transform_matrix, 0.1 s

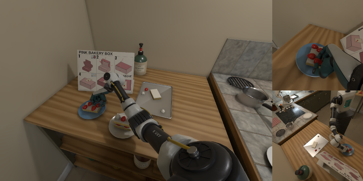R 604 -258 886, -19 41 -89, 87 49 4, 9, tips 17 28 106, 18 60 109, 7 44 69, -10 41 61, -22 40 56. Base. Head -45 37. Camera 76 -65 1446, 54 -56 -64, -70 -71 3
matrix: -0.450 0.873 -0.188 0.604 0.773 0.486 0.408 -0.258 0.447 0.038 -0.894 0.886; gripper: 0.009; thumb: 0.017 0.028 0.106; index: 0.018 0.060 0.109; middle: 0.007 0.044 0.069; ring: -0.010 0.041 0.061; little: -0.022 0.040 0.056
base: 0.000 0.000 0.000
head: -0.778 0.654

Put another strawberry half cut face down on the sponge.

matrix: -0.450 0.873 -0.188 0.605 0.773 0.486 0.407 -0.258 0.447 0.038 -0.894 0.886; gripper: 0.008; index: 0.018 0.060 0.107; middle: 0.007 0.044 0.070; ring: -0.010 0.041 0.062
base: 0.000 0.000 0.001
head: -0.776 0.654
